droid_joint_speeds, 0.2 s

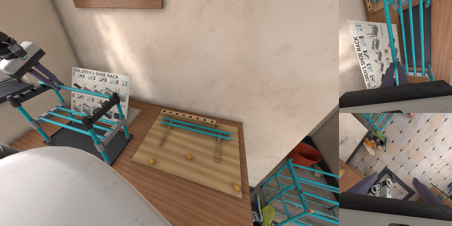R joints 30 107 -17 123 -70 93 -118, 300 -420 266, 0 0 -100, -57 -82 0, 128. L joints 114 113 -77 75 79 -99 -111, 222 768 291, 38 14 -92, -85 -33 -40, 13. Torso joints 395. Base. Head 40 40. Camera 135 55 574, 59 49 -64, 64 -77 0

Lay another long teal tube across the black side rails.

[0.00, 0.00, 0.00, 0.00, 0.00, 0.00, 0.00, 0.00, 0.01, 0.09, -0.17, 0.08, 0.06, 0.15, 0.02, 1.00, 0.000, 0.000, 0.000, 0.00, 0.00, 0.00]
